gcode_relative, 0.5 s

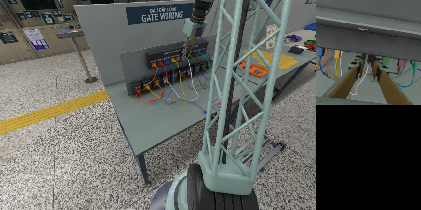R 762 -466 255, 21 0 -98, 4 -100 1, 21. Base. Head -29 44. Camera 52 171 630, 62 -35 -70, -48 -88 0

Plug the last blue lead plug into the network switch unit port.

G91 G1 X-18.6 Y0.9 Z20.9 A-0.1 B0.1 C-3.1 S23.6
M100 (base) -0.1 0.0 -0.1
